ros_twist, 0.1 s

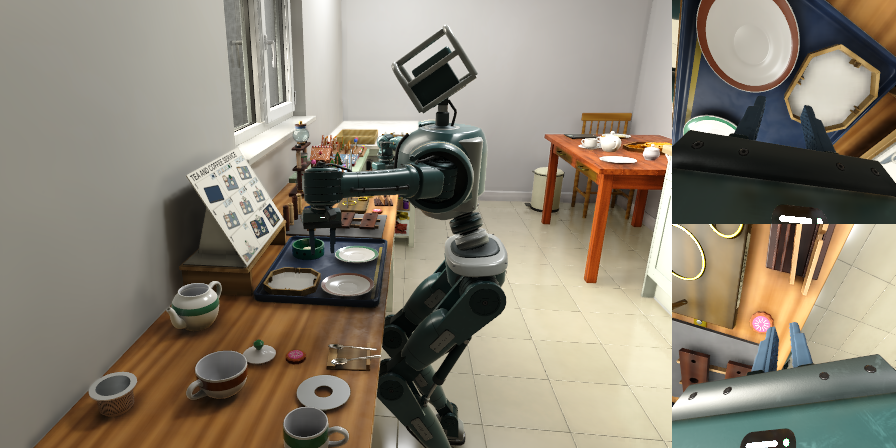R 217 -671 840, 0 1 -100, -84 -54 -1, 17. L 368 108 858, 0 1 -100, 97 25 1, 47. Base. Camera 127 1466 1411, 14 -94 -33, -99 -14 -2

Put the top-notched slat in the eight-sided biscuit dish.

right_twist: {linear: {x: -0.016, y: -0.165, z: -0.024}, angular: {x: 0.02, y: -0.01, z: -0.69}}
right_gripper: {position: 0.017}
left_twist: {linear: {x: -0.095, y: 0.213, z: 0.018}, angular: {x: -0.07, y: 0.03, z: 0.01}}
left_gripper: {position: 0.047}
cmd_vel: {linear: {x: 0.000, y: 0.000}, angular: {z: 0.00}}
